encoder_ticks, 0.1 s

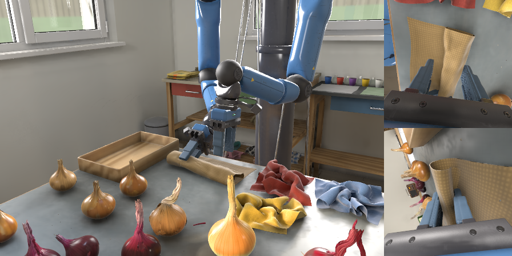R joints -40 -8 91 -59 -42 -20, 503 -24 27, 90 1 -44, -44 -2 -90, 25. L joints -17 7 106 -2 -106 -72, 478 101 82, 13 0 -99, 99 3 13, 53. Torso joints 656. Base. Camera 1262 589 452, -75 -58 -31, -60 80 -3
1588,1953,3080,1377,1568,1826,25,1852,2125,3256,2023,846,1232,53,656,0,0,2048

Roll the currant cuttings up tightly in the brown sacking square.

1590,1954,3077,1378,1568,1825,23,1869,2195,3163,2047,780,1223,53,655,0,0,2048
